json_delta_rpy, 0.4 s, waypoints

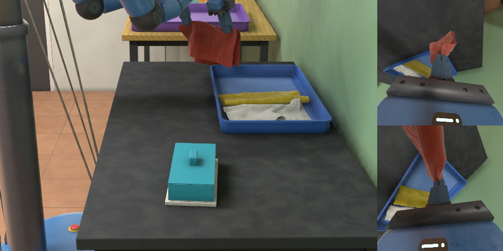R 613 -11 190, 34 4 -94, 84 44 32, 2. L 539 147 190, 18 -29 -94, 89 45 3, 2. Base. Camera -452 -1767 673, 43 82 -38, 89 -46 1

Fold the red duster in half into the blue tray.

{"right": {"position": {"x": 61.1, "y": -21.5, "z": -1.6}, "rotation": {"roll": -6.1, "pitch": -2.9, "yaw": 13.4}, "grip": 0.00}, "left": {"position": {"x": 26.0, "y": -44.1, "z": -1.0}, "rotation": {"roll": -4.7, "pitch": 2.2, "yaw": 13.4}, "grip": 0.00}}
